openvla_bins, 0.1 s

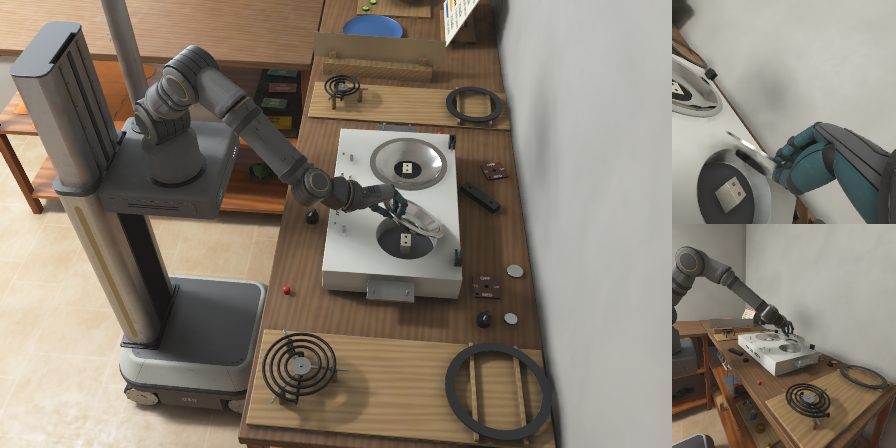R 122 -24 1336, 42 54 73, 88 -43 -20, 0, tips 9 34 102, 19 43 104, 3 47 104. Base. Camera 1140, 0 -67 -74

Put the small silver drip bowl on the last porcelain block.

128 132 132 126 124 132 0 128 127 129 128 126 128 128 128 128 128 128 128
